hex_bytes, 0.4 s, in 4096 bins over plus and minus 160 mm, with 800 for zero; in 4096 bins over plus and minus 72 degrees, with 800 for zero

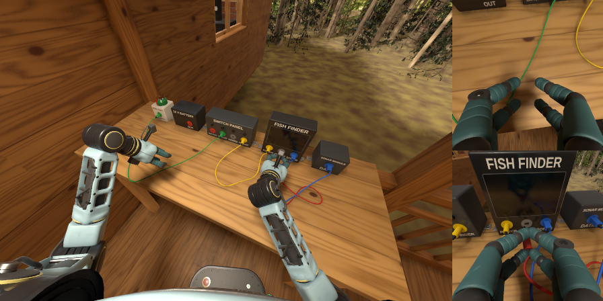R 203 466 364, 45 39 80, 87 0 -49, 0, tips 19 -2 131, 19 7 133, -19 10 132, -19 -7 131. L -245 451 369, 26 87 42, 85 0 -53, 20, tips 19 18 131, 19 -18 131, -19 -18 131, -19 18 131. Base. Camera 565, 0 74 67, 100 0 0

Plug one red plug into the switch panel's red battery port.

80581F8088027FE804FFF80080080080080080080080080080080080080D815800800800800D3580080080080080080080080080080080080084D99E802
